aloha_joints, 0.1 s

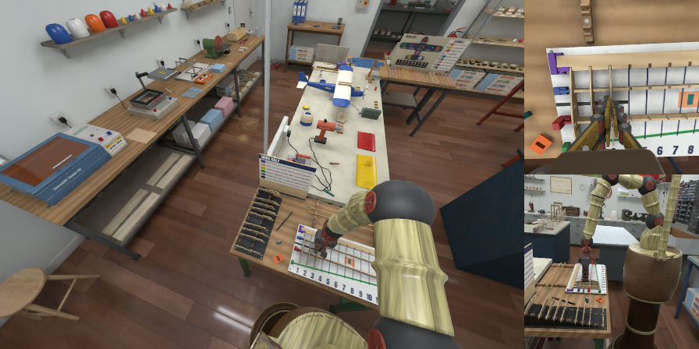R joints -21 24 47 97 0 12 5, 445 164 47, 0 0 -100, 27 -96 0, 2. Torso joints 415. Base. Camera 39 238 1040, 51 36 -78, 58 -82 0
[-0.374, 0.426, 0.817, 1.693, 0.008, 0.205, 0.090, 0.02, 0.415, 0.000, 0.000, 0.000]

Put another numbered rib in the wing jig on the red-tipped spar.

[-0.374, 0.430, 0.818, 1.690, 0.008, 0.205, 0.090, 0.10, 0.415, 0.000, 0.000, 0.000]
